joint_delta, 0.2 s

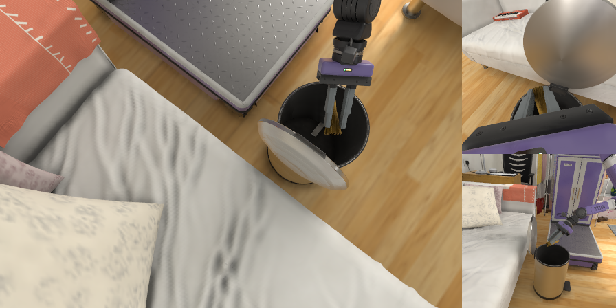R joints 104 -47 -33 115 7 -28 140, 616 -221 462, 45 -64 -62, -82 -57 1, 24. Torso joints 212. Camera 584 -560 1306, -13 15 -98, 78 62 -1

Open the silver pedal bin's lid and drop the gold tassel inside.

R500500500500500501500540
